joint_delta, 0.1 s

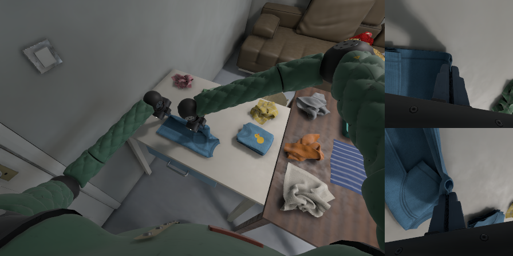R joints 84 18 -118 108 -123 81 34, 663 16 865, 31 -26 -91, 85 -35 39, 3. L joints 19 31 -31 104 32 -78 -79, 768 212 815, 39 -17 -90, 83 -35 43, 3. Torso joints 811. Base. Head 6 53. Camera 138 10 1561, 59 6 -81, 10 -100 0

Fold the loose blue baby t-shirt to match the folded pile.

R492480491507479533563502 L478507508514489539501497 B500500500
